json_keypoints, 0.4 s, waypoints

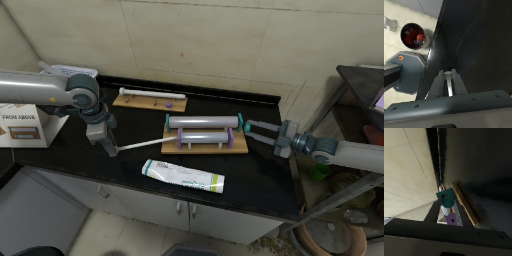R 625 -182 829, 53 80 -26, -50 5 -87, 39. L 463 334 834, -1 4 -100, 93 37 0, 26. Base. Head 6 49. Camera 133 8 1364, 66 7 -75, 10 -100 0
{"right": {"points": [561.2, -278.9, 860.0, 639.9, -183.8, 854.0, 610.8, -181.0, 803.1]}, "left": {"points": [465.1, 328.9, 953.5, 484.9, 342.3, 833.6, 441.8, 325.3, 833.6]}, "base": [0.0, 0.0, 0.000], "head": [0.099, 0.847]}

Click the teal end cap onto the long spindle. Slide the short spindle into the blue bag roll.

{"right": {"points": [561.4, -278.8, 859.9, 630.5, -182.8, 837.3, 620.4, -181.8, 819.7]}, "left": {"points": [465.5, 321.6, 953.3, 473.2, 330.4, 833.5, 454.6, 323.1, 833.4]}}
